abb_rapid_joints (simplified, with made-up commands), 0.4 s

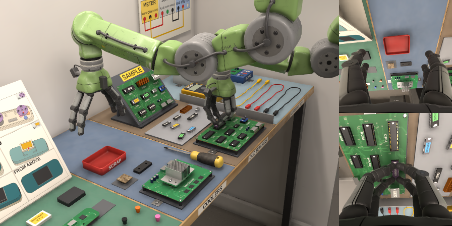R joints -26 -15 27 89 136 126 156, 383 -49 47, 0 0 -100, 99 10 0, 0, tips 18 -6 146, 18 8 147, -18 9 147, -18 -8 147. L joints 16 1 55 48 132 131 -154, 530 330 150, 0 0 -100, 0 -100 0, 126, tips 18 74 147, 18 -74 147, -18 -74 147, -18 74 147. Torso joints 831. Base. Camera -306 954 647, 61 -67 -43, -75 -66 -3
T_ROB_R: MoveAbsJ [-26.1,-14.5,26.6,88.9,135.6,125.9,155.9], v10, fine, tool0;
T_ROB_R: g_MoveTo 0.0;
T_ROB_R: Set_thumb [18.1,-6.4,146.2];
T_ROB_R: Set_index [18.4,8.4,146.8];
T_ROB_R: Set_middle [-18.4,9.0,146.7];
T_ROB_R: Set_ring [-18.4,-8.4,147.0];
T_ROB_L: MoveAbsJ [16.4,1.1,54.8,48.3,132.1,131.3,-154.2], v10, fine, tool0;
T_ROB_L: g_MoveTo 126.1;
T_ROB_L: Set_thumb [18.4,74.0,146.6];
T_ROB_L: Set_index [18.4,-74.1,146.5];
T_ROB_L: Set_middle [-18.4,-74.1,146.5];
T_ROB_L: Set_ring [-18.4,74.1,146.5];
Set_torso [831.2];
Set_base [0.0,0.0,0.0];

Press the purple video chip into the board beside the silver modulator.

T_ROB_R: MoveAbsJ [-25.9,-13.8,25.0,88.1,137.2,123.3,157.5], v20, fine, tool0;
T_ROB_R: Set_thumb [18.1,4.1,140.8];
T_ROB_R: Set_index [18.4,-9.5,138.3];
T_ROB_R: Set_middle [-18.4,-8.3,138.2];
T_ROB_R: Set_ring [-18.4,9.2,138.5];
T_ROB_L: MoveAbsJ [16.4,1.4,54.6,48.1,132.2,131.1,-154.1], v10, fine, tool0;
Set_base [-0.1,0.0,0.0];
